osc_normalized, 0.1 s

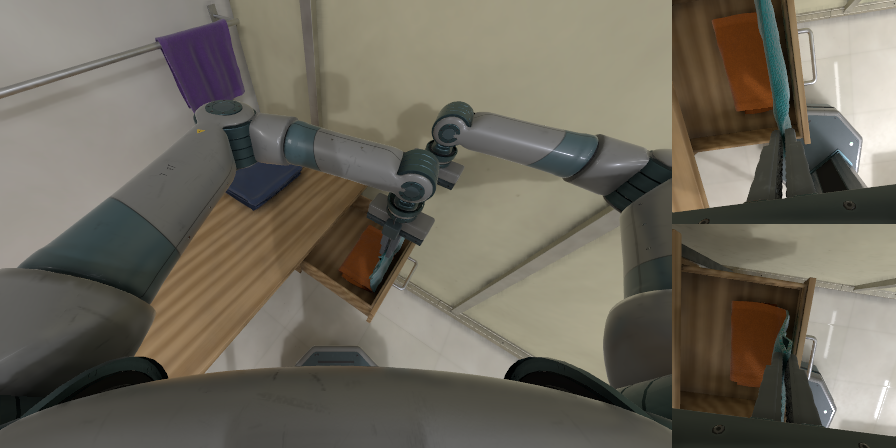R 571 -246 959, 0 0 -100, -58 -82 0, 6. L 413 -135 958, -1 0 -100, -58 -82 0, 5. Base. Head 0 54. Camera 129 -2 1481, 58 0 -82, 0 -100 0

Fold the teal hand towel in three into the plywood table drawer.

[0.022, 0.029, -0.019, 0.000, 0.000, 0.000, 0.93, 0.018, 0.024, -0.017, 0.001, -0.011, -0.003, 0.93, 0.000, 0.000, 0.000, 0.000, 0.000]
